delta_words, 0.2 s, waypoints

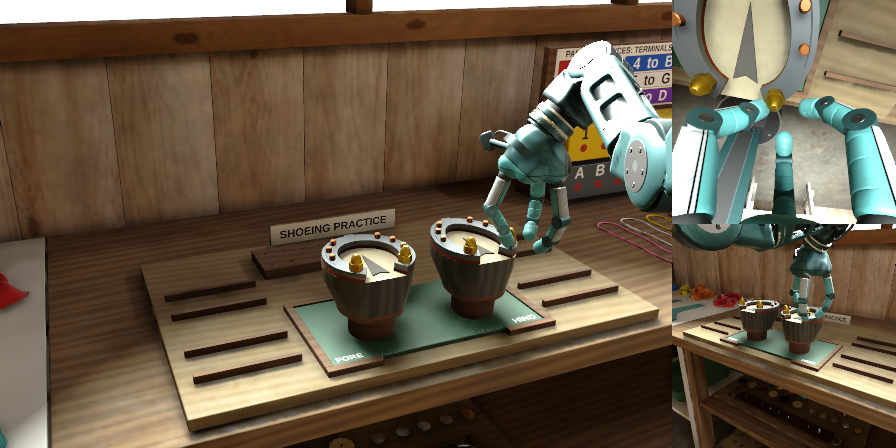R 273 385 891, 0 100 0, 100 0 7, 34, tips 0 -25 152, 22 13 153, -22 13 152. Base. Camera 1417, 0 38 92, 100 0 0

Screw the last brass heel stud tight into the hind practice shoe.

R left 5 away 6 cw 21 close 1t500501500i500500500m500500500 B500500500
